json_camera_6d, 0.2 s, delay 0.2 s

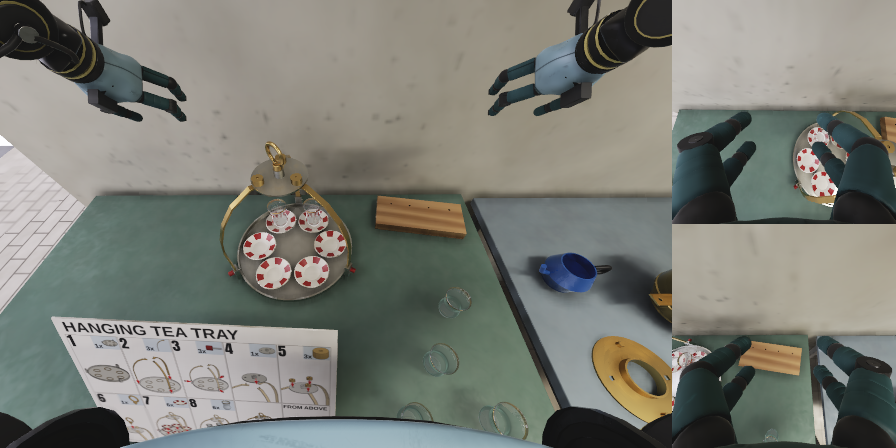R 330 -224 450, -1 -4 100, 100 0 1, 68, tips 19 -42 131, 19 42 131, -19 42 131, -19 -42 131. L -329 -217 458, 0 -4 100, 100 -1 0, 68, tips 18 42 131, 19 -42 131, -19 -40 131, -19 41 132. Base. Head 0 52. Camera 637, 0 -61 -79
{"right": {"position": [0.330, -0.224, 0.450], "rotation": [-0.003, -0.999, -0.041, 1.000, -0.003, 0.009], "gripper": 0.068, "thumb": [0.019, -0.042, 0.131], "index": [0.019, 0.042, 0.131], "middle": [-0.019, 0.042, 0.131], "ring": [-0.019, -0.042, 0.131]}, "left": {"position": [-0.329, -0.217, 0.458], "rotation": [-0.006, -0.999, -0.042, 1.000, -0.006, 0.002], "gripper": 0.068, "thumb": [0.018, 0.042, 0.131], "index": [0.019, -0.042, 0.131], "middle": [-0.019, -0.040, 0.131], "ring": [-0.019, 0.041, 0.132]}, "base": [0.000, 0.000, 0.000], "head": [-0.001, 0.909]}

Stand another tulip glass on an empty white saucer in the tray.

{"right": {"position": [0.330, -0.224, 0.450], "rotation": [-0.004, -0.999, -0.042, 1.000, -0.004, 0.008], "gripper": 0.068, "thumb": [0.019, -0.042, 0.131], "index": [0.019, 0.042, 0.131], "middle": [-0.019, 0.042, 0.131], "ring": [-0.019, -0.042, 0.131]}, "left": {"position": [-0.329, -0.217, 0.458], "rotation": [-0.007, -0.999, -0.043, 1.000, -0.007, 0.001], "gripper": 0.068, "thumb": [0.018, 0.042, 0.131], "index": [0.019, -0.042, 0.131], "middle": [-0.019, -0.041, 0.131], "ring": [-0.019, 0.040, 0.132]}, "base": [-0.013, -0.041, -0.003], "head": [-0.001, 0.909]}
